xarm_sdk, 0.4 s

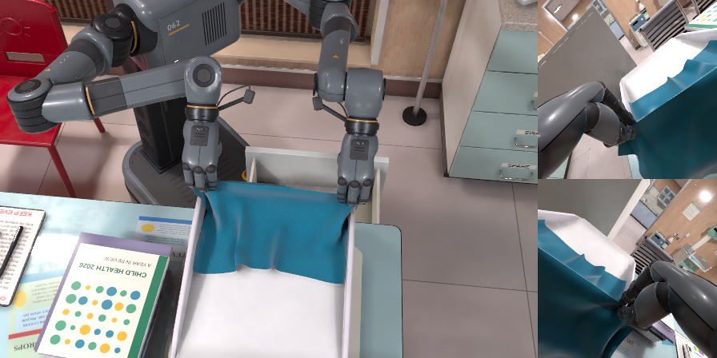R 551 -267 975, 9 -8 -99, 70 -70 12, 0, tips 17 33 123, 24 48 124, 6 48 124, -13 48 121. L 746 -75 973, 9 -9 -99, -70 70 -12, 0, tips 15 -34 125, 24 -48 124, 6 -48 125, -13 -48 121. Camera 1233 -653 2050, -46 37 -81, 63 78 -1
right.set_servo_cartesian([551.2, -266.9, 974.7, 172.9, -0.4, 45.0])
right.set_gripper_position(0)
right.move_thumb(16.9, 32.6, 123.1)
right.move_index(23.6, 48.0, 124.1)
right.move_middle(5.6, 47.8, 124.2)
right.move_ring(-12.6, 47.8, 121.3)
left.set_servo_cartesian([745.6, -75.0, 972.7, -173.0, -0.1, -135.0])
left.set_gripper_position(0)
left.move_thumb(15.4, -34.3, 124.7)
left.move_index(23.6, -48.4, 124.3)
left.move_middle(5.6, -48.4, 125.1)
left.move_ring(-12.6, -47.7, 120.5)

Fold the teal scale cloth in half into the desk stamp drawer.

right.set_servo_cartesian([550.1, -268.8, 974.0, 173.0, -0.2, 44.9])
right.move_thumb(19.7, 60.0, 111.3)
right.move_index(22.5, 30.9, 115.7)
right.move_middle(5.6, 38.6, 119.3)
right.move_ring(-12.2, 47.7, 121.3)
left.set_servo_cartesian([747.9, -71.1, 971.5, -173.1, 0.2, -134.9])
left.move_thumb(20.4, -69.3, 109.0)
left.move_index(21.7, -30.9, 115.8)
left.move_middle(5.6, -38.2, 119.3)
left.move_ring(-13.0, -47.4, 120.4)
